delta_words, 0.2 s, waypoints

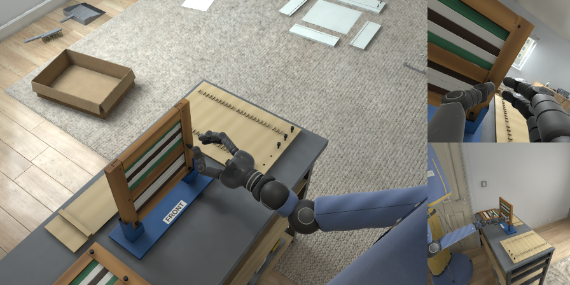R -57 984 821, -74 2 67, 60 -42 68, 14, tips 0 -19 176, 15 18 178, -15 17 178. Base. Camera 1189, -2 76 65, 100 2 0

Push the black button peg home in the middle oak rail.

R left 3 up 1 away 2 open 1t500500500i500500500m500500500 B500500500
